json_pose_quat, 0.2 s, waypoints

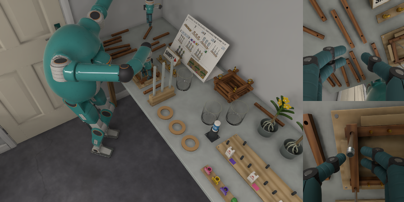R 401 97 55, 0 -1 -100, -70 71 -1, 25, tips 0 -22 146, 12 20 147, -12 20 146. L 347 438 242, -1 0 -100, 30 -95 0, 25, tips 0 22 145, 12 -20 146, -12 -20 146. Base. Camera 666 -999 1178, -13 62 -78, 98 21 1
{"right": {"position": [0.401, 0.097, 0.055], "rotation": [0.002, 0.378, -0.926, 0.006], "gripper": 0.025, "thumb": [0.000, -0.022, 0.146], "index": [0.012, 0.020, 0.147], "middle": [-0.012, 0.020, 0.146]}, "left": {"position": [0.347, 0.438, 0.242], "rotation": [0.000, -0.989, -0.151, 0.003], "gripper": 0.025, "thumb": [0.000, 0.022, 0.145], "index": [0.012, -0.020, 0.146], "middle": [-0.012, -0.020, 0.146]}, "base": [0.000, 0.000, 0.000]}

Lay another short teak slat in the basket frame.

{"right": {"position": [0.401, 0.096, 0.098], "rotation": [0.002, 0.379, -0.926, 0.006], "thumb": [0.000, -0.021, 0.146], "index": [0.012, 0.021, 0.147], "middle": [-0.012, 0.021, 0.146]}, "left": {"position": [0.361, 0.486, 0.208], "rotation": [0.003, -0.978, -0.207, 0.000], "gripper": 0.026, "index": [0.012, -0.021, 0.146], "middle": [-0.012, -0.021, 0.146]}}
